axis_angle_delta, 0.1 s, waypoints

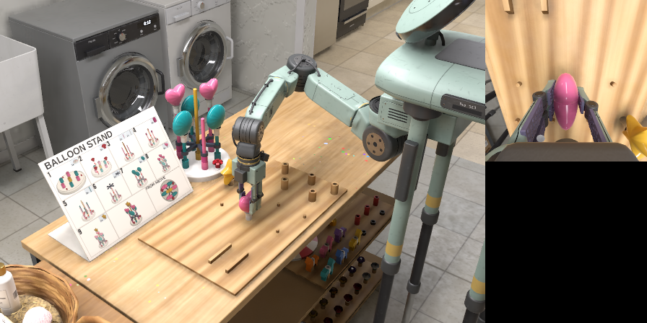R 502 296 69, 0 0 -100, 100 -1 0, 34. Base. Camera -307 1350 1068, 52 -66 -54, -79 -62 -1

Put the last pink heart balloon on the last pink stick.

position: 0.1 0.0 1.7; rotation: -0.11 0.07 0.99 0.4; gripper: 0.0
base: 0.0 0.0 0.0
